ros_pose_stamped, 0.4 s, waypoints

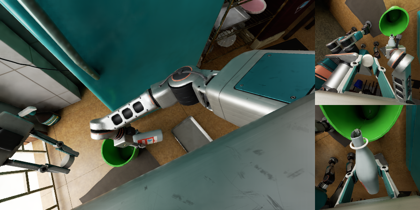R 420 24 346, -24 -38 -89, 97 -16 -19, 50. L 406 219 659, -49 -34 -80, 78 -58 -23, 33. Camera 315 -23 1061, 33 -15 -93, -40 -92 0
right_pose: {position: {x: 0.4205, y: 0.0244, z: 0.3459}, orientation: {x: 0.728, y: 0.646, z: -0.222, w: 0.063}}
right_gripper: {position: 0.0502}
left_pose: {position: {x: 0.4062, y: 0.2193, z: 0.6587}, orientation: {x: 0.832, y: 0.457, z: -0.313, w: 0.033}}
left_gripper: {position: 0.0334}

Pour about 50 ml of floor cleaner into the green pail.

right_pose: {position: {x: 0.4207, y: 0.0240, z: 0.3523}, orientation: {x: 0.726, y: 0.641, z: -0.238, w: 0.077}}
right_gripper: {position: 0.0412}
left_pose: {position: {x: 0.4061, y: 0.2191, z: 0.6589}, orientation: {x: 0.832, y: 0.457, z: -0.313, w: 0.033}}
left_gripper: {position: 0.0243}
